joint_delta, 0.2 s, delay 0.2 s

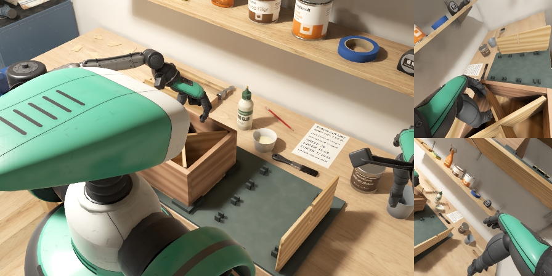R joints 40 76 3 119 -85 77 -172, 412 -283 514, 28 18 -94, 82 46 33, 96, tips 15 -12 123, 21 106 124, 4 106 125, -13 107 122, -28 104 102. L joints 68 83 -72 102 106 -52 -23, 457 335 240, -5 -10 -99, -80 60 -2, 37, tips 15 -20 125, 24 -72 125, 6 -72 125, -10 -40 61, -21 -39 56. Torso joints 422. Base. Camera -193 -459 1062, 50 56 -66, 75 -67 0

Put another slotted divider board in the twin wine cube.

R502501500500501500500500t500500500 L551349478506426466548502t500499500i500499500m500499500r500500504l501500503 B500500500
